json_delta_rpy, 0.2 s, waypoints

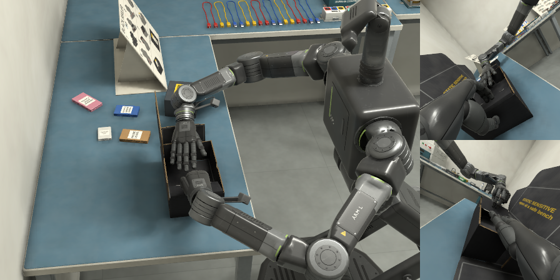R 492 -84 12, -10 44 -89, 18 89 42, 28, tips 57 103 74, 26 141 100, 4 153 102, -17 145 98, -40 124 85. L 496 107 72, 3 -42 -91, -6 91 -42, 37, tips 15 -22 124, 24 -73 125, 7 -74 125, -10 -40 62, -21 -39 56. Base. Camera 616 1182 1175, -10 -76 -64, -99 12 1

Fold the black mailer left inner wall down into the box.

{"right": {"position": {"x": -2.0, "y": 0.1, "z": -9.6}, "rotation": {"roll": 1.6, "pitch": 1.6, "yaw": 0.3}, "thumb": {"thumb_x": -0.8, "thumb_y": 0.4, "thumb_z": -0.1}, "index": {"index_x": 0.2, "index_y": 2.5, "index_z": -3.4}, "middle": {"middle_x": 0.1, "middle_y": 0.2, "middle_z": 0.6}, "ring": {"ring_x": -0.8, "ring_y": -0.9, "ring_z": 0.8}, "little": {"little_x": -0.1, "little_y": 1.0, "little_z": -0.8}}, "left": {"position": {"x": 0.4, "y": 3.3, "z": -14.0}, "rotation": {"roll": 2.8, "pitch": 0.4, "yaw": 0.0}, "grip": 0.32, "thumb": {"thumb_x": 0.0, "thumb_y": -6.0, "thumb_z": -1.0}, "index": {"index_x": 0.0, "index_y": 3.0, "index_z": 0.0}, "middle": {"middle_x": 0.0, "middle_y": 3.0, "middle_z": 0.0}, "ring": {"ring_x": 0.0, "ring_y": -1.0, "ring_z": -2.0}, "little": {"little_x": -0.1, "little_y": 0.0, "little_z": -1.1}}, "base": {"forward": 0.1, "left": -0.1, "turn_left": 0.0}}
